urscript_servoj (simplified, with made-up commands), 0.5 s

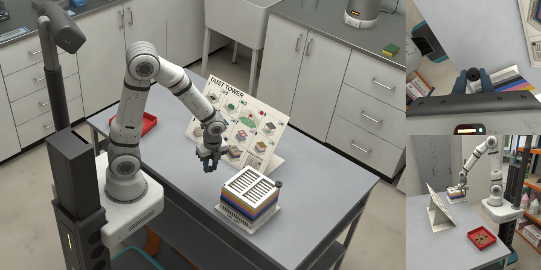R joints 34 5 139 1 36 -105, 328 -181 976, 1 1 -100, 94 -35 0, 26. Torso joints 513. Base. Camera -716 -1026 2283, 58 50 -65, 68 -73 6
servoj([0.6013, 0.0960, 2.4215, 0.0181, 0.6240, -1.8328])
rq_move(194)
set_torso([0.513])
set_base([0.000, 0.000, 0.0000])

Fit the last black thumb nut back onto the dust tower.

servoj([0.8594, 0.0649, 2.2739, 0.0047, 0.8005, -2.7717])
rq_move(213)
set_base([0.000, 0.000, -0.0002])
